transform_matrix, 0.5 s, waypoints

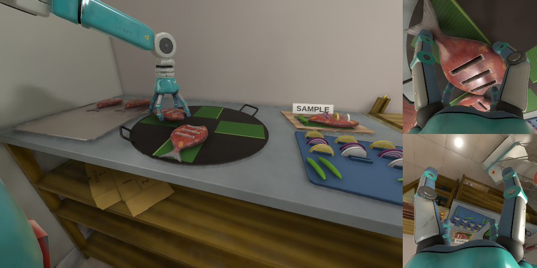R 302 -379 310, 0 0 -100, 0 100 0, 126, tips 0 -73 123, 72 0 123, 0 72 123, -72 0 123. L 477 493 36, 1 1 -100, 93 37 1, 96, tips 0 56 123, 79 0 120, 0 -53 124, -78 0 121. Base. Head 40 27. Camera 147 59 217, 68 57 -45, 64 -77 0
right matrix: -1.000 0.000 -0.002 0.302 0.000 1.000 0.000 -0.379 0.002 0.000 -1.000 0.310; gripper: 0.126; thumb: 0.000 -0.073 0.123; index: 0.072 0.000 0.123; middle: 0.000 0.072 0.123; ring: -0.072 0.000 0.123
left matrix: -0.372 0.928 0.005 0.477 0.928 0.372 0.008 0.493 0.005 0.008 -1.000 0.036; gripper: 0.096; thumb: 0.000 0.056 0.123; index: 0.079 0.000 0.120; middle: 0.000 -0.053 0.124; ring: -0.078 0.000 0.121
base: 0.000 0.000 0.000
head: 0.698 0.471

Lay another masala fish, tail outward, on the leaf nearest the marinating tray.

right matrix: -1.000 0.000 -0.001 0.301 0.000 1.000 0.000 -0.379 0.001 0.000 -1.000 0.310
left matrix: -0.381 0.924 0.006 0.475 0.924 0.381 0.003 0.493 0.001 0.007 -1.000 0.034; gripper: 0.080; thumb: 0.000 0.047 0.124; index: 0.078 0.000 0.121; middle: 0.000 -0.040 0.123; ring: -0.076 0.000 0.122
